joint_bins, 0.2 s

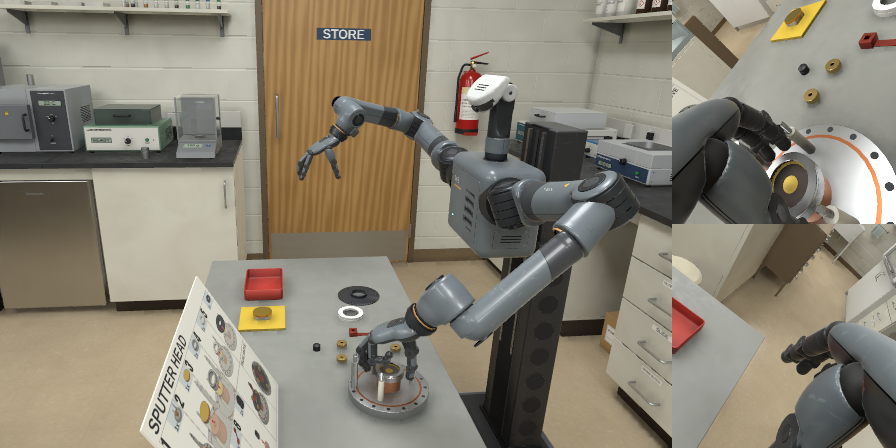R joints 72 101 -50 111 -88 71 -147, 521 -272 290, 0 -1 -100, 100 0 0, 96, tips 17 -13 122, 29 106 123, 6 107 125, -18 107 121. L joints 71 121 -111 106 -26 31 101, 429 468 64, 1 0 -100, -86 50 -1, 71, tips 17 -3 124, 27 -90 125, 6 -90 125, -13 -40 67. Torso joints 557. Base. Camera 636 1342 681, -10 -94 -33, -99 10 2

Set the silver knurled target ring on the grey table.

128 128 128 128 128 128 128 255 128 128 128 128 128 128 128 128 128 128 128 128 128 128 128 128 128 128 128 182 128 127 128 128 130 128 128 131 128 128 128 128 128 128 128 128
